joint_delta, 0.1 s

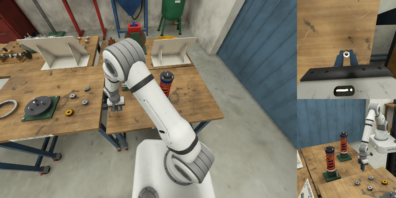R joints -48 46 106 0 28 36, 412 389 55, 0 0 -100, -21 98 0, 18. Torso joints 503. Camera -4 153 784, 58 2 -82, 4 -100 0

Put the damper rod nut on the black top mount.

R532433537498532297482
